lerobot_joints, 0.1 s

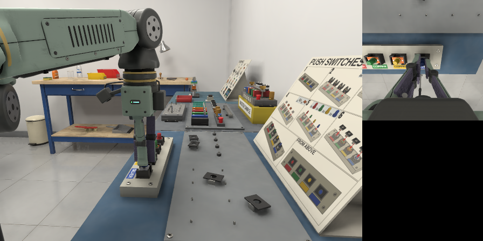R joints 83 101 -69 129 -68 99 -115, 553 -97 56, 0 0 -100, -27 -96 0, 9. Torso joints 591. Base. Camera 541 -551 246, 19 95 -25, 98 -20 0
{"j1.pos": 83.3, "j2.pos": 100.6, "j3.pos": -68.6, "j4.pos": 129.1, "j5.pos": -67.9, "j6.pos": 99.2, "j7.pos": -114.6, "grip.pos": 8, "t1.pos": 591.0, "forward.pos": 0.0, "left.pos": 0.0, "turn_left.pos": 0.0}

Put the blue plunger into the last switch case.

{"j1.pos": 83.3, "j2.pos": 100.3, "j3.pos": -69.1, "j4.pos": 129.5, "j5.pos": -68.5, "j6.pos": 98.9, "j7.pos": -114.5, "grip.pos": 6, "t1.pos": 591.0, "forward.pos": -0.1, "left.pos": -0.2, "turn_left.pos": 0.0}
